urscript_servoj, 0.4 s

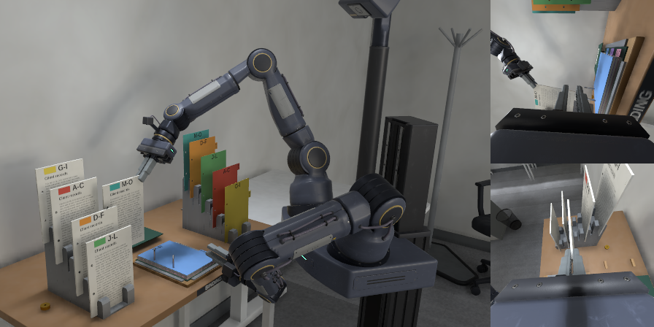R joints -3 25 -15 95 41 34 98, 594 -216 312, 55 44 -71, 62 -79 -1, 3. L joints 10 104 17 104 120 85 -135, 394 -138 89, 61 -76 22, 13 -17 -98, 15. Torso joints 576. Base. Camera 718 1175 746, -29 -92 -27, -95 29 4
servoj([-0.0497, 0.4412, -0.2703, 1.6540, 0.7105, 0.6008, 1.7054]) # right
rq_move(248) # right
servoj([0.1746, 1.8159, 0.2926, 1.8174, 2.0955, 1.4909, -2.3603]) # left
rq_move(220) # left
set_torso([0.576])
set_base([0.000, 0.000, 0.0000])

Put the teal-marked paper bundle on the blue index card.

servoj([0.0793, 0.3480, -0.2934, 1.6976, 0.7396, 0.8507, 1.6996]) # right
rq_move(255) # right
servoj([0.1991, 1.8157, 0.3059, 1.7104, 1.8865, 1.6321, -2.2566]) # left
rq_move(213) # left
set_base([0.000, 0.000, 0.0001])
